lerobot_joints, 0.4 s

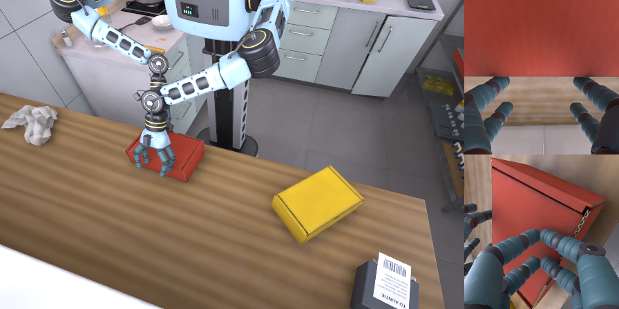R joints 91 27 -130 124 21 -62 -72, 425 -47 83, 60 20 -78, -73 -25 -63, 0, tips 19 -8 131, 19 6 130, -19 6 130, -19 -9 130. L joints 83 13 -111 78 59 -59 -11, 575 21 82, 45 -1 -89, 2 100 0, 69, tips 19 43 131, 19 -43 131, -19 -43 131, -19 43 131. Torso joints 735. Base. Camera 910 412 730, -58 -21 -79, -36 93 1
{"right_j1.pos": 90.6, "right_j2.pos": 27.0, "right_j3.pos": -129.8, "right_j4.pos": 123.7, "right_j5.pos": 20.7, "right_j6.pos": -62.5, "right_j7.pos": -71.9, "right_grip.pos": 0, "right_thumb_x.pos": 18.6, "right_thumb_y.pos": -8.2, "right_thumb_z.pos": 131.0, "right_index_x.pos": 18.6, "right_index_y.pos": 5.5, "right_index_z.pos": 129.8, "right_middle_x.pos": -18.6, "right_middle_y.pos": 5.7, "right_middle_z.pos": 129.8, "right_ring_x.pos": -18.6, "right_ring_y.pos": -8.7, "right_ring_z.pos": 130.5, "left_j1.pos": 82.9, "left_j2.pos": 12.5, "left_j3.pos": -110.5, "left_j4.pos": 78.1, "left_j5.pos": 58.6, "left_j6.pos": -59.2, "left_j7.pos": -10.5, "left_grip.pos": 62, "left_thumb_x.pos": 18.7, "left_thumb_y.pos": 42.7, "left_thumb_z.pos": 131.0, "left_index_x.pos": 18.6, "left_index_y.pos": -42.9, "left_index_z.pos": 130.9, "left_middle_x.pos": -18.6, "left_middle_y.pos": -42.9, "left_middle_z.pos": 131.1, "left_ring_x.pos": -18.6, "left_ring_y.pos": 42.8, "left_ring_z.pos": 130.9, "t1.pos": 735.0, "forward.pos": 0.0, "left.pos": 0.0, "turn_left.pos": 0.0}

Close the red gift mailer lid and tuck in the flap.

{"right_j1.pos": 93.6, "right_j2.pos": 28.6, "right_j3.pos": -128.4, "right_j4.pos": 126.5, "right_j5.pos": 24.6, "right_j6.pos": -63.2, "right_j7.pos": -72.7, "right_grip.pos": 5, "right_thumb_x.pos": 18.6, "right_thumb_y.pos": -13.3, "right_thumb_z.pos": 130.7, "right_index_x.pos": 18.6, "right_index_y.pos": 12.6, "right_index_z.pos": 130.6, "right_middle_x.pos": -18.6, "right_middle_y.pos": 12.3, "right_middle_z.pos": 130.4, "right_ring_x.pos": -18.6, "right_ring_y.pos": -13.3, "right_ring_z.pos": 130.2, "left_j1.pos": 85.4, "left_j2.pos": 16.2, "left_j3.pos": -108.8, "left_j4.pos": 82.0, "left_j5.pos": 64.6, "left_j6.pos": -62.3, "left_j7.pos": -15.2, "left_grip.pos": 41, "left_thumb_x.pos": 18.8, "left_thumb_y.pos": 30.0, "left_thumb_z.pos": 131.0, "left_index_x.pos": 18.6, "left_index_y.pos": -30.5, "left_index_z.pos": 130.9, "left_middle_x.pos": -18.6, "left_middle_y.pos": -30.4, "left_middle_z.pos": 131.2, "left_ring_x.pos": -18.6, "left_ring_y.pos": 29.8, "left_ring_z.pos": 130.9, "t1.pos": 735.0, "forward.pos": 0.0, "left.pos": 0.0, "turn_left.pos": 0.0}
